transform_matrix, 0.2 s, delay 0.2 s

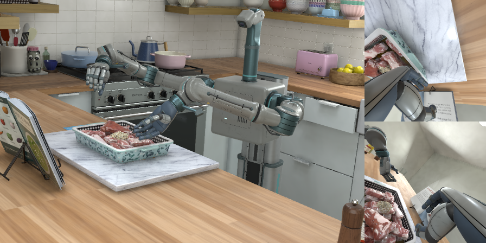R 608 -317 211, 45 28 -85, 69 49 53, 36, tips 15 22 122, 21 73 123, 4 73 123, -12 74 120, -28 76 108. L 733 29 150, 99 -10 -12, 15 51 85, 47, tips 15 -16 122, 21 -78 123, 4 -79 123, -12 -79 120, -27 -80 107. Camera 2005 1164 627, -77 -59 -25, -62 78 6
right matrix: -0.569 0.689 0.449 0.608 0.822 0.495 0.283 -0.317 -0.027 0.530 -0.848 0.211; gripper: 0.036; thumb: 0.015 0.022 0.122; index: 0.021 0.073 0.123; middle: 0.004 0.073 0.123; ring: -0.012 0.074 0.120; little: -0.028 0.076 0.108
left matrix: 0.022 0.155 0.988 0.733 0.857 0.505 -0.099 0.029 -0.515 0.849 -0.121 0.150; gripper: 0.047; thumb: 0.015 -0.016 0.122; index: 0.021 -0.078 0.123; middle: 0.004 -0.079 0.123; ring: -0.012 -0.079 0.120; little: -0.027 -0.080 0.107

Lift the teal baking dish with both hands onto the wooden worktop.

right matrix: -0.646 0.577 0.501 0.603 0.761 0.537 0.363 -0.345 -0.060 0.615 -0.786 0.172
left matrix: 0.372 0.121 0.920 0.730 0.901 0.191 -0.389 0.040 -0.223 0.974 -0.038 0.149; index: 0.021 -0.079 0.123
